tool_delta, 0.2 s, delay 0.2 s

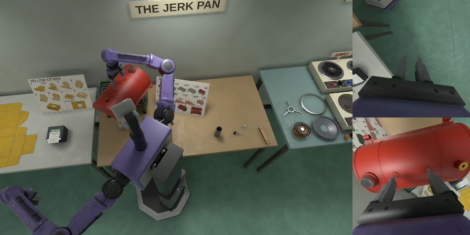R -380 1103 895, 0 100 -1, -47 0 -88, 83. L -792 1281 172, 0 100 0, -47 0 -88, 25. Base. Camera 1591, 0 88 48, 100 0 0

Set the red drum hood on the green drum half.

R507501492500499500511 L506501498500499500500 B546501514
